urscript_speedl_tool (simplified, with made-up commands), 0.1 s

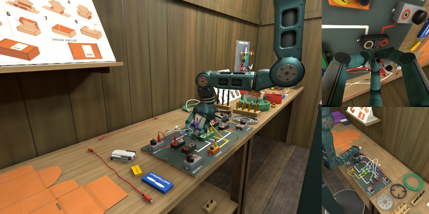R 126 322 692, -46 86 -21, -78 -51 -37, 5, tips 0 -9 149, 10 6 150, -10 6 151. Base. Camera 396, -1 27 96, 100 3 0

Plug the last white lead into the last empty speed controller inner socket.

speedl(in_tool([0.001, -0.012, 0.017, 0.08, -0.02, -0.01]), a=5)
rq_move(202)
set_thumb([0.000, 0.000, 0.000])
set_index([0.000, 0.000, 0.000])
set_middle([0.000, 0.000, 0.000])
set_base([0.000, 0.000, 0.00])
